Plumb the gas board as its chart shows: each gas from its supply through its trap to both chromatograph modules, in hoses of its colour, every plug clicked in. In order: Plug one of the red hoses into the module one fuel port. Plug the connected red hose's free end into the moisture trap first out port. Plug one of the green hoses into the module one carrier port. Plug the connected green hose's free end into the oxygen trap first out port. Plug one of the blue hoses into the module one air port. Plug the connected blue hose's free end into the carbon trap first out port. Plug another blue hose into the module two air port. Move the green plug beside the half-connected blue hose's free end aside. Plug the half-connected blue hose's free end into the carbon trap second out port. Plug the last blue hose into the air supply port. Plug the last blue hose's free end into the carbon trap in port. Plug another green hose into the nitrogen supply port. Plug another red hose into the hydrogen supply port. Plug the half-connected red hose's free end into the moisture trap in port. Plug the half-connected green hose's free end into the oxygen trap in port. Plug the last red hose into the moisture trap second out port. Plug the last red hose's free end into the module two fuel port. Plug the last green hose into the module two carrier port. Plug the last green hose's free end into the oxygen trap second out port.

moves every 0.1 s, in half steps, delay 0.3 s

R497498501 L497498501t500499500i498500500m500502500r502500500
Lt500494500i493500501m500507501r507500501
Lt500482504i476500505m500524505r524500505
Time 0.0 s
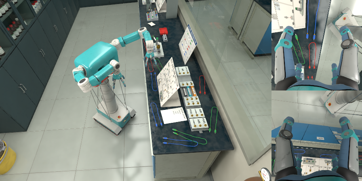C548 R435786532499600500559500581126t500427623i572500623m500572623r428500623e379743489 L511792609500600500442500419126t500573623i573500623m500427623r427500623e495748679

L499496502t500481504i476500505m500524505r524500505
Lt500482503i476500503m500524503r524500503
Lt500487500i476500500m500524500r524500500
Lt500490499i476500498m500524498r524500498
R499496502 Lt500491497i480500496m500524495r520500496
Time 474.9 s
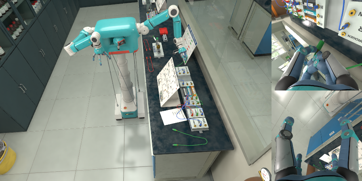C548 R402736559499600501600501504126t500427623i572500623m500572623r428500623e339713572 L600793610534565432441571539000t500482596i508500623m500517568r492500623e569690661

L477554503515516485500
L480564502511510489500
L486564503507506494500
L491556501
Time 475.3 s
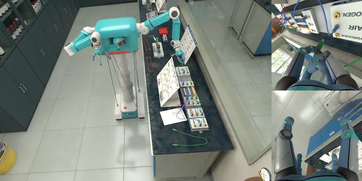C548 R402736559499600501600501504126t500427623i572500623m500572623r428500623e339713572 L594803611533570437461571558000t500483596i508500623m500516568r492500623e572697660

L496546500
L497536501
L499520502
hold
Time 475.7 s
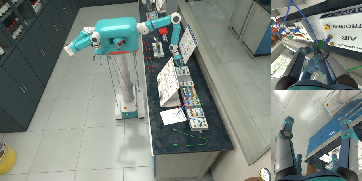C548 R402736559499600501600501504126t500427623i572500623m500572623r428500623e339713572 L591817611533571438466570563000t500482596i508500623m500517568r492500623e576709660

hold
hold
hold
L496500498
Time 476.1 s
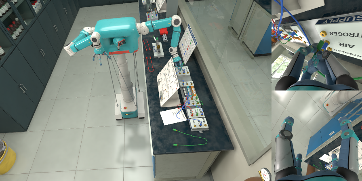C548 R402736559499600501600501504126t500427623i572500623m500572623r428500623e339713572 L591821611534571438466570563000t500482596i508500623m500517568r492500623e576712660

L494502498
L494504504
L495506511
L498512510
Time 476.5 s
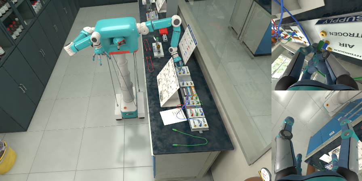C548 R402736559499600501600501504126t500427623i572500623m500572623r428500623e339713572 L591821611534571438466570563000t500483596i508500623m500516568r492500623e576713660

L500514504
L502506494
L503498488
L504496480
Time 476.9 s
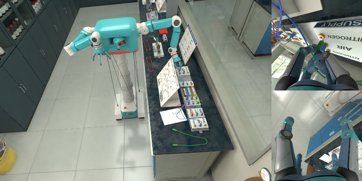C548 R402736559499600501600501504126t500427623i572500623m500572623r428500623e339713572 L590823612534571438466570562000t500482596i508500623m500517568r492500623e577715660

L505498478
hold
L500496500
hold
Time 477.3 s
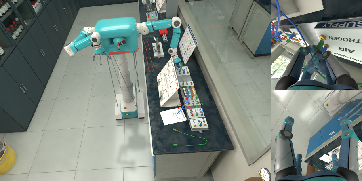C548 R402736559499600501600501504126t500427623i572500623m500572623r428500623e339713572 L591824609534571438466570563000t500482596i508500623m500517568r492500623e577716659

hold
L501498503
hold
hold
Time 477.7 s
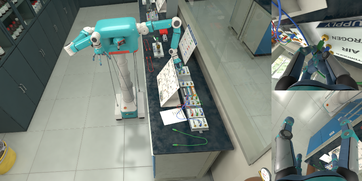C548 R402736559499600501600501504126t500427623i572500623m500572623r428500623e339713572 L591824608534571438466570562000t500482596i508500623m500516568r492500623e577716659

L499500502
hold
L499502502
L501504503
hold
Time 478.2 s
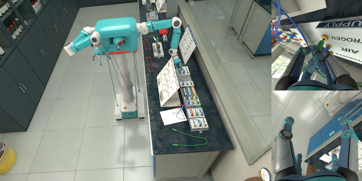C548 R402736559499600501600501504126t500427623i572500623m500572623r428500623e339713572 L591824608534571438466570563000t500482596i508500623m500517568r492500623e577716659

L499504502
Li497500500r502500499
Li496500500
Li495500500r503500499
